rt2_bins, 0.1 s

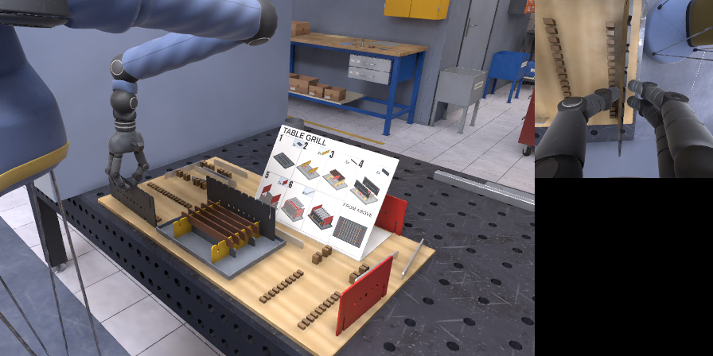R 550 49 119, -7 3 -100, -92 38 8, 11, tips 0 -18 177, 15 16 178, -15 17 178. Base. Camera -388 -810 725, 83 34 -44, 38 -92 2

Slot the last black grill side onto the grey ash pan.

0 128 128 128 128 128 128 238 128 130 128 128 126 128 128 126 128 128 128 128
